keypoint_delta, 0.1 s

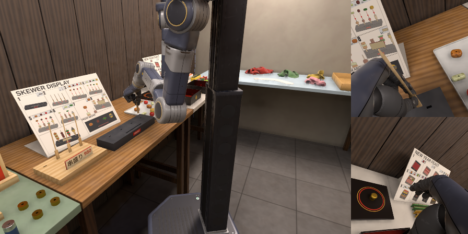R -30 244 1426, -19 94 29, -51 -34 79, 96, tips 15 -12 123, 21 106 124, 4 106 125, -13 107 122, -28 104 102. L -205 366 1059, 14 95 28, 92 -2 -39, 0, tips 15 -40 124, 17 -54 126, 6 -45 63, -10 -43 56, -22 -42 50. Base. Camera 497, 0 39 92, 100 1 0

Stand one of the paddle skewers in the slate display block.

R500500500t500500500 L507515514499499501499499501t501488496i502512496m500500500r500500500l500500500 B500500500
